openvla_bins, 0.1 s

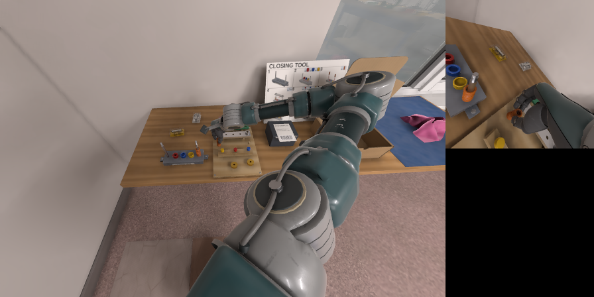R -21 -45 701, 2 63 77, -46 -68 57, 15, tips 15 32 125, 24 61 125, 6 63 126, -10 40 66, -21 39 60. Base. Head -54 50. Camera 570, -2 -63 -77

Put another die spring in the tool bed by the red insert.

128 128 128 128 128 128 0 128 129 128 128 129 128 128 128 128 128 128 128 128 128 128 128 128 128 128 128
